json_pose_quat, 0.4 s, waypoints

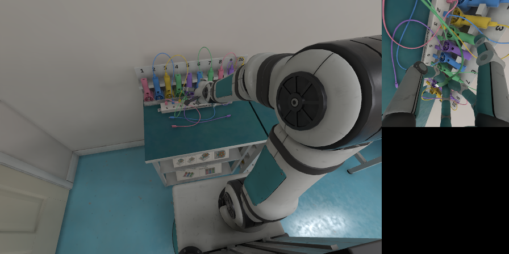R 585 19 196, 74 1 -67, 55 -58 60, 11, tips 0 -13 132, 90 -29 145, 8 11 132, -7 12 132, -89 -29 145. Base. Head -10 56. Camera 11 174 756, 55 -10 -83, -17 -99 0
{"arm": {"position": [0.585, 0.019, 0.196], "rotation": [0.181, 0.811, 0.421, 0.363], "gripper": 0.011, "thumb": [0.000, -0.013, 0.132], "index": [0.090, -0.029, 0.145], "middle": [0.008, 0.011, 0.132], "ring": [-0.007, 0.012, 0.132], "little": [-0.089, -0.029, 0.145]}, "base": [0.000, 0.000, 0.000], "head": [-0.172, 0.973]}

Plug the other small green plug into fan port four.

{"arm": {"position": [0.648, 0.085, 0.210], "rotation": [0.115, 0.799, 0.194, 0.558], "gripper": 0.000, "thumb": [0.000, -0.002, 0.124], "middle": [0.004, 0.001, 0.125], "ring": [-0.004, 0.001, 0.125]}}
